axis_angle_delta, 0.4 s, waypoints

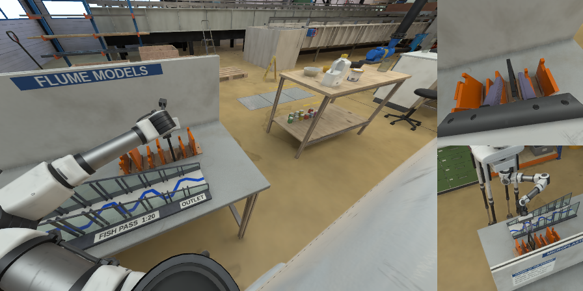R 826 -95 211, 79 -10 -60, -12 -99 1, 34. Base. Camera 243 -41 590, 65 -36 -67, -49 -87 0

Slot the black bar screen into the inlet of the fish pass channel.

position: 1.6 0.0 -2.0; rotation: -0.09 -0.03 1.00 0.6
